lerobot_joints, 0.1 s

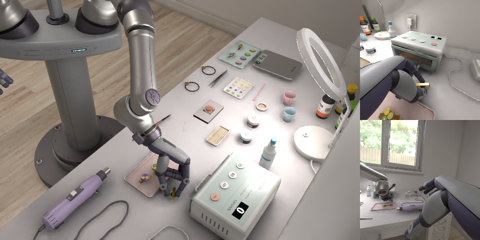R joints 10 29 124 124 47 -141, 510 -81 218, 32 66 -68, 85 12 51, 106, tips 16 -12 136, 28 115 137, 5 116 138, -18 116 134. L joints 6 71 46 103 -42 -43, 774 332 14, 58 -11 -81, -10 -99 7, 0, tips 18 -36 136, 24 -63 137, 6 -32 86, -11 -29 76. Camera 1302 221 835, -69 15 -71, 18 98 4
{"right_j1.pos": 10.2, "right_j2.pos": 29.2, "right_j3.pos": 124.1, "right_j4.pos": 123.9, "right_j5.pos": 46.9, "right_j6.pos": -140.6, "right_grip.pos": 100, "right_thumb_x.pos": 16.4, "right_thumb_y.pos": -12.1, "right_thumb_z.pos": 135.7, "right_index_x.pos": 28.4, "right_index_y.pos": 114.7, "right_index_z.pos": 137.3, "right_middle_x.pos": 5.5, "right_middle_y.pos": 115.7, "right_middle_z.pos": 137.9, "right_ring_x.pos": -17.6, "right_ring_y.pos": 115.8, "right_ring_z.pos": 133.9, "left_j1.pos": 6.2, "left_j2.pos": 70.8, "left_j3.pos": 45.5, "left_j4.pos": 103.5, "left_j5.pos": -42.0, "left_j6.pos": -43.1, "left_grip.pos": 0, "left_thumb_x.pos": 17.9, "left_thumb_y.pos": -35.7, "left_thumb_z.pos": 136.2, "left_index_x.pos": 23.5, "left_index_y.pos": -63.3, "left_index_z.pos": 136.8, "left_middle_x.pos": 5.5, "left_middle_y.pos": -32.5, "left_middle_z.pos": 85.6, "left_ring_x.pos": -11.0, "left_ring_y.pos": -29.0, "left_ring_z.pos": 75.6}

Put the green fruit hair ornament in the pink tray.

{"right_j1.pos": 10.1, "right_j2.pos": 29.2, "right_j3.pos": 124.1, "right_j4.pos": 124.0, "right_j5.pos": 46.9, "right_j6.pos": -140.7, "right_grip.pos": 100, "right_thumb_x.pos": 16.4, "right_thumb_y.pos": -12.1, "right_thumb_z.pos": 135.7, "right_index_x.pos": 28.4, "right_index_y.pos": 114.7, "right_index_z.pos": 137.3, "right_middle_x.pos": 5.5, "right_middle_y.pos": 115.7, "right_middle_z.pos": 137.9, "right_ring_x.pos": -17.6, "right_ring_y.pos": 115.8, "right_ring_z.pos": 133.9, "left_j1.pos": 8.8, "left_j2.pos": 67.6, "left_j3.pos": 51.0, "left_j4.pos": 102.1, "left_j5.pos": -33.2, "left_j6.pos": -48.4, "left_grip.pos": 0, "left_thumb_x.pos": 17.2, "left_thumb_y.pos": -41.6, "left_thumb_z.pos": 134.5, "left_index_x.pos": 23.1, "left_index_y.pos": -57.3, "left_index_z.pos": 134.8, "left_middle_x.pos": 5.5, "left_middle_y.pos": -32.0, "left_middle_z.pos": 81.1, "left_ring_x.pos": -11.0, "left_ring_y.pos": -28.5, "left_ring_z.pos": 71.1}
